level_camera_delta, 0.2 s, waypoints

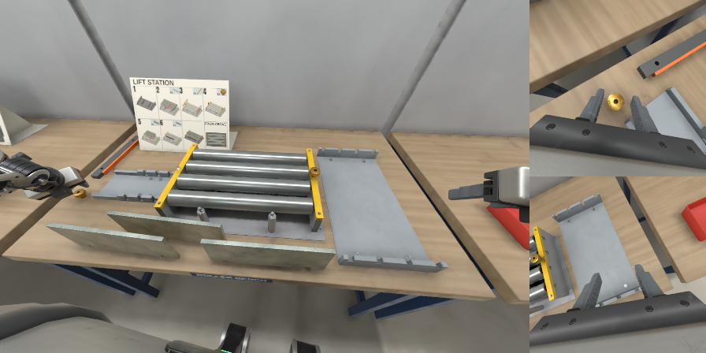R 406 271 204, 15 83 53, 96 0 -27, 60. L -649 461 389, -39 80 46, 76 0 65, 48. Base. Head 11 46. Camera 502, 0 72 70, 100 0 0

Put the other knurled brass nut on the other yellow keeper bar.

R500500500 L500519500 B500500500
